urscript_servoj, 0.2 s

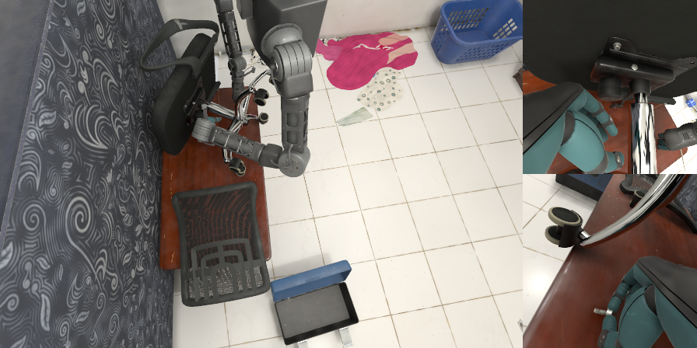R joints 11 43 -97 86 -28 -16 57, 108 -142 379, -9 -7 -99, 41 91 -10, 0, tips 17 34 106, 19 56 108, 6 43 68, -10 41 59. L joints 2 41 -35 115 64 -73 33, 288 93 667, -69 -38 -62, -73 42 55, 22, tips 15 -29 124, 21 -66 126, 4 -66 125, -12 -66 122. Torso joints 244. Base. Camera 322 794 1839, -12 -32 -94, -95 32 1
servoj([0.1957, 0.7432, -1.7000, 1.4987, -0.4806, -0.2763, 1.0000]) # right
rq_move(255) # right
set_thumb([0.017, 0.034, 0.106]) # right
set_index([0.019, 0.056, 0.108]) # right
set_middle([0.006, 0.043, 0.068]) # right
set_ring([-0.010, 0.041, 0.059]) # right
servoj([0.0377, 0.7136, -0.6178, 2.0068, 1.1186, -1.2783, 0.5720]) # left
rq_move(196) # left
set_thumb([0.015, -0.029, 0.124]) # left
set_index([0.021, -0.066, 0.126]) # left
set_middle([0.004, -0.066, 0.125]) # left
set_ring([-0.012, -0.066, 0.122]) # left
set_torso([0.244])
set_base([0.000, 0.000, 0.0000])

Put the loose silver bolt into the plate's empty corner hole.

servoj([0.1915, 0.7155, -1.7390, 1.5566, -0.4753, -0.5322, 0.9918]) # right
set_thumb([0.017, 0.036, 0.106]) # right
set_index([0.019, 0.053, 0.107]) # right
set_middle([0.006, 0.044, 0.068]) # right
set_thumb([0.015, -0.028, 0.124]) # left
set_middle([0.004, -0.066, 0.124]) # left
set_base([0.000, 0.000, -0.0001])
